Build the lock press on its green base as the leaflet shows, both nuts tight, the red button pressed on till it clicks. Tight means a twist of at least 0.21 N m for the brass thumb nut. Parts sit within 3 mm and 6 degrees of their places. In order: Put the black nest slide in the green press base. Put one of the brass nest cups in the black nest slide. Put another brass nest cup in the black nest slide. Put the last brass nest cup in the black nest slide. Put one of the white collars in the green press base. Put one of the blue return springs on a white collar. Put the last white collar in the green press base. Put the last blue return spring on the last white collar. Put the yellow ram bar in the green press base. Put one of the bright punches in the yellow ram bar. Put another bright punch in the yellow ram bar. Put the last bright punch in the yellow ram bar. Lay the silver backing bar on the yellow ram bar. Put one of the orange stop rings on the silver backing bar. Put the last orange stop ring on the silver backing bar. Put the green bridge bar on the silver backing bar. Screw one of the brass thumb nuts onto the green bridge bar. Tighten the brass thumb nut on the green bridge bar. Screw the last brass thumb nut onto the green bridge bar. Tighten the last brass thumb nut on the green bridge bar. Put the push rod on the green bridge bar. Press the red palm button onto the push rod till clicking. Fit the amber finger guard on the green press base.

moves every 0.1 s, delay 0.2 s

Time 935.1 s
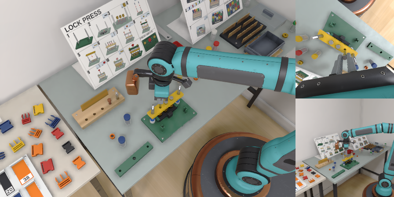C557 R514703377500600500493500400014

R501506499501500500500
R501510499
R501512500
R501515500
R501519500
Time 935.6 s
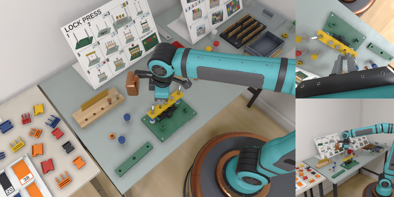C557 R514704377500600500493501400014

R501521500
R501522500
R501518500
R501512499
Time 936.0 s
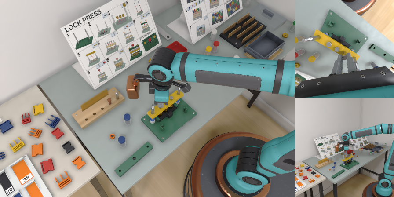C557 R514710377500600501493501400014

hold
hold
hold
R501499500
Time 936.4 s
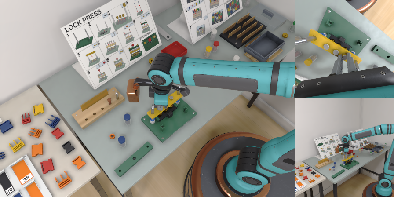C557 R514715377500600501493501400014

hold
hold
R500499500500500500510
R500499500500500500508
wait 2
R501495500
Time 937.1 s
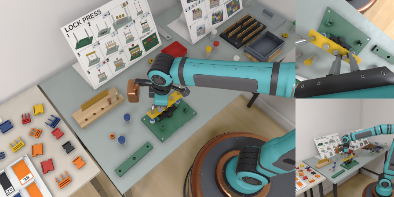C557 R514715377500600501493501400022

R501488500
R503480508501502501500
R505475522501505503500
R508476541501509505500
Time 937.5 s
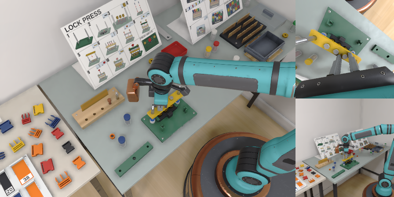C557 R514713377500600501493501400022

R511483557501513507500
R513492568501516509523
R514500573502518510500
R515504576503520511500
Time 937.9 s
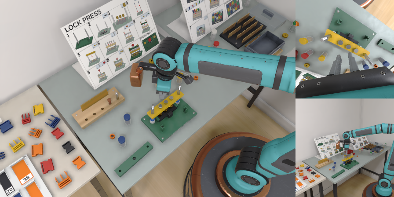C557 R516707390495600502484501401022

R515507577504521511500
R515507577505522511500
R515508577506522511500
R515508578507522511500
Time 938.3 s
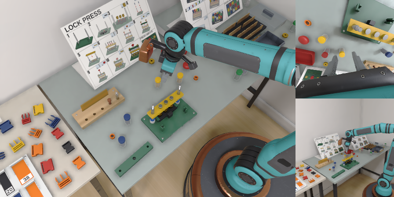C557 R520708413484599506463500407045

R516508578508522511500
R516508578508522510500
R515508577508521509500
R514508577508519508500
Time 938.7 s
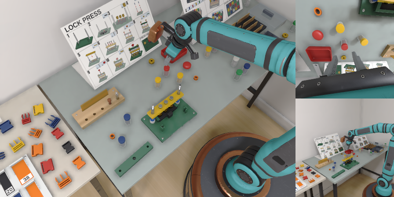C557 R525711437475596516443499418045

R512509575508517507500
R509510574507515506500
R505511571506512504500
R499512568505508503500
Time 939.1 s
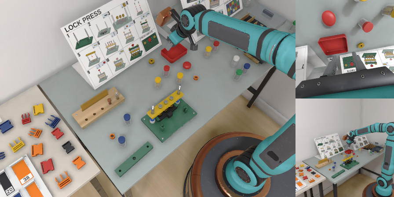C557 R529714461472592529427499431045

R492513564
R486515560
R482516555
R480517550
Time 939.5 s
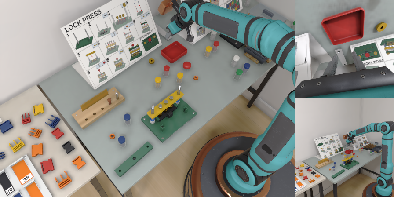C557 R529718482472589535422499438045

R480517545
R482515539
R485513531
R490508521
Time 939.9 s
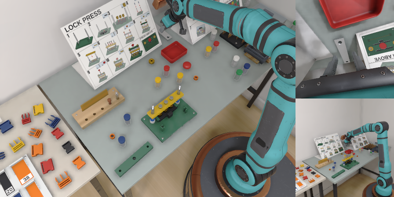C557 R523723498472589535421500438045

R494504511
hold
hold
hold
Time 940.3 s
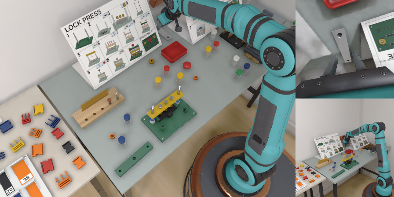C557 R519726505472589535421500438045

hold
hold
hold
R500498498
R500497498
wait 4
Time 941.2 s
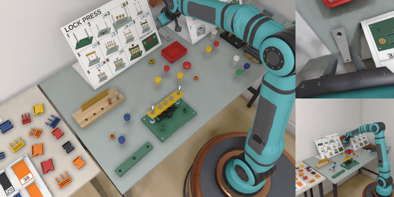C557 R519726505472589536421500438045

R500502499
R500506499
R500514499
R500519499
R500518499
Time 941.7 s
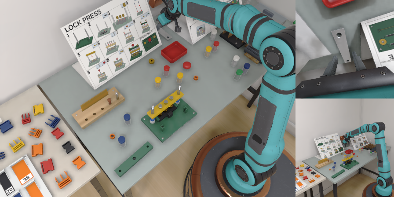C557 R519727505472589536421500438045

R500515499
R500509499
R500505499
R500502499
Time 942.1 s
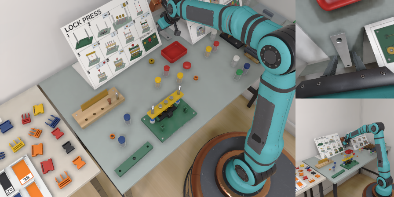C557 R519733505472589536421500438045

hold
hold
R501498499500500500460
R501498499500500500460
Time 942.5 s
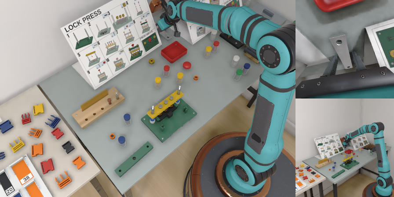C557 R519735505472589536421500438045

R501498499500500500463
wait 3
R500491499
R501483498
R503472494
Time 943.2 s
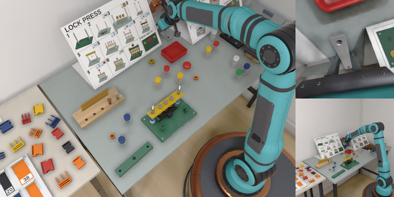C557 R519735505472589536421500438031

R507465488
R512463479
R516465471
R520468463
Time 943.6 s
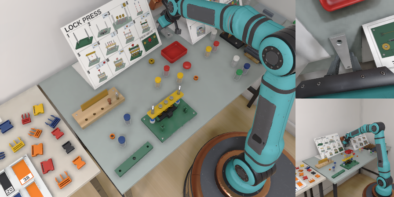C557 R520729504472589535421500438031

R523470457
R525470451
R526471446
R523471442
